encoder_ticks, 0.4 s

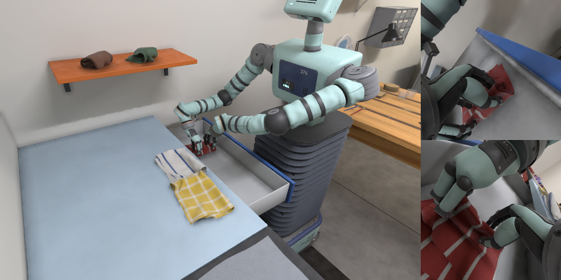R joints 23 32 -8 88 102 -107 -42, 442 -242 708, 0 -1 -100, 0 100 -1, 29, tips 13 18 104, 18 60 105, 4 60 105. L joints 79 -5 -94 61 82 -36 6, 356 -242 709, 2 0 -100, 0 100 0, 29, tips 13 -19 104, 18 -60 105, 3 -60 105. Torso joints 209. Base. Camera 977 623 1414, -49 -69 -53, -83 56 3
2313,2407,1958,3048,3211,836,1568,29,13,18,104,18,60,105,4,60,105,2949,1991,983,2747,2986,1643,2115,29,13,-19,104,18,-60,105,3,-60,105,209,0,0,2048

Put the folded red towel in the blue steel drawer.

2320,2443,1953,3097,3262,817,1626,31,13,17,104,18,60,105,4,61,105,2988,2021,1001,2813,2981,1610,2175,30,13,-18,105,18,-60,105,3,-60,105,209,0,0,2048
